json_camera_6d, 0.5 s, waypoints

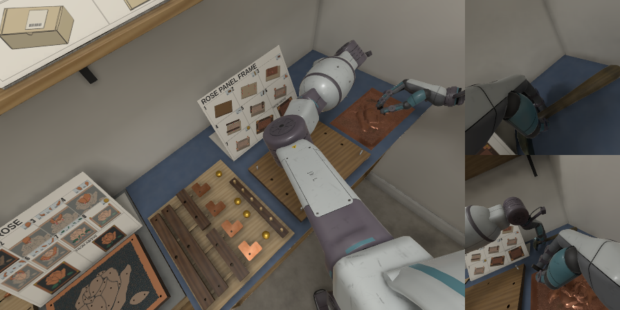R 568 -180 811, -72 47 52, -23 -86 46, 4, tips 22 45 153, 30 70 155, 6 70 155. L 412 -334 1014, 15 48 86, 47 73 -49, 17, tips 21 -40 153, 29 -76 155, 6 -78 154. Base. Camera 1607, -16 -52 -84
{"right": {"position": [0.568, -0.180, 0.811], "rotation": [-0.661, -0.214, -0.719, -0.228, -0.856, 0.464], "gripper": 0.004, "thumb": [0.022, 0.045, 0.153], "index": [0.030, 0.070, 0.155], "middle": [0.006, 0.070, 0.155]}, "left": {"position": [0.412, -0.334, 1.014], "rotation": [0.872, -0.476, 0.116, 0.466, 0.734, -0.493], "gripper": 0.017, "thumb": [0.021, -0.040, 0.153], "index": [0.029, -0.076, 0.155], "middle": [0.006, -0.078, 0.154]}, "base": [0.000, 0.000, 0.000]}

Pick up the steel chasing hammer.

{"right": {"position": [0.568, -0.181, 0.810], "rotation": [-0.661, -0.212, -0.720, -0.228, -0.857, 0.462], "gripper": 0.000, "thumb": [0.025, 0.060, 0.149], "index": [0.029, 0.060, 0.152], "middle": [0.006, 0.064, 0.152]}, "left": {"position": [0.410, -0.338, 1.009], "rotation": [0.872, -0.474, 0.120, 0.467, 0.734, -0.494], "gripper": 0.002, "thumb": [0.025, -0.075, 0.139], "index": [0.029, -0.052, 0.145], "middle": [0.007, -0.066, 0.149]}, "base": [0.000, 0.000, 0.000]}
